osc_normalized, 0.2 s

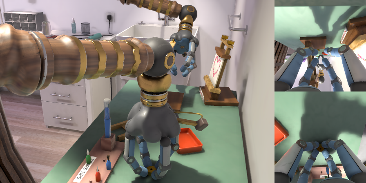R 541 -168 839, 0 0 -100, -86 -50 0, 20, tips 0 -19 178, 20 0 178, 0 21 178, -19 0 179. L 625 356 922, -13 -72 -68, 79 34 -51, 35, tips 0 32 179, 23 0 179, 0 -23 179, -23 0 179. Camera 555 -733 1283, -8 92 -39, 100 9 1

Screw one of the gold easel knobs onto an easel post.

[0.003, 0.000, -0.001, 0.000, 0.000, 0.000, 0.95, 0.000, 0.000, 0.000, 0.000, 0.000, 0.000, 0.000, 0.000, 0.000, 0.000, 0.000, 0.000, 0.011, -0.077, -0.154, -0.024, 0.017, 0.029, 0.80, 0.000, -0.046, 0.002, 0.001, 0.000, 0.004, 0.000, 0.002, 0.004, -0.007, 0.000, -0.001]
